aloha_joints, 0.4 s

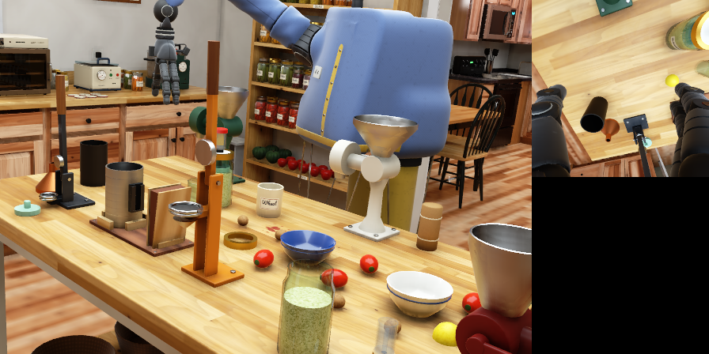R joints 129 31 -119 115 -69 26 80, 681 -134 317, 0 0 -100, 0 100 0, 152, tips 0 -92 177, 15 90 178, -15 90 178. Torso joints 767. Base. Camera 1270 1816 591, -44 -86 -25, -90 43 8
[2.243, 0.547, -2.083, 2.014, -1.209, 0.449, 1.403, 1.00, 0.000, -0.092, 0.177, 0.015, 0.090, 0.178, -0.015, 0.090, 0.178, 0.767, 0.000, 0.000, 0.000]

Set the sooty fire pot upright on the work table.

[2.234, 0.548, -2.092, 1.992, -1.208, 0.446, 1.369, 0.99, 0.000, -0.085, 0.180, 0.015, 0.085, 0.180, -0.015, 0.085, 0.180, 0.767, 0.000, 0.000, 0.000]
